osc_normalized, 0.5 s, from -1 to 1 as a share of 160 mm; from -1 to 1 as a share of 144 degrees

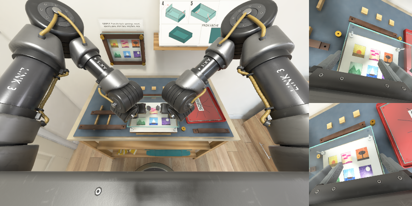R 453 -74 105, 54 11 -83, -1 -99 -14, 110. L 453 88 105, 54 -12 -83, 0 -99 14, 110. Base. Head 0 53. Camera 125 0 595, 61 0 -79, 0 -100 0

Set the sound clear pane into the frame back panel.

[-0.006, -0.002, -0.085, 0.000, 0.000, 0.000, -0.98, 0.001, -0.004, -0.086, 0.000, 0.000, 0.000, -0.98, 0.000, 0.000, 0.000, 0.000, 0.000]
